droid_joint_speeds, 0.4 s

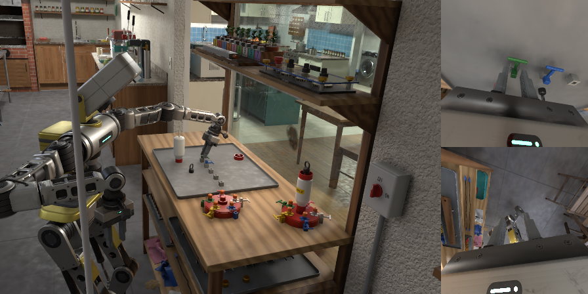R joints 102 93 -98 130 -88 93 -113, 297 -362 101, 0 0 -100, -50 -87 0, 37. L joints 89 62 -104 41 -76 102 8, 398 558 47, -33 -18 -93, 48 -88 0, 26. Torso joints 420. Base. Camera 736 -1314 796, -12 93 -35, 99 15 5

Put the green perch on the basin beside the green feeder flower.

[0.00, 0.00, 0.00, 0.00, 0.00, 0.00, 0.00, 0.67, 0.00, 0.00, 0.00, -0.01, 0.00, 0.00, 0.00, 1.00, 0.000, 0.000, 0.000, 0.000]
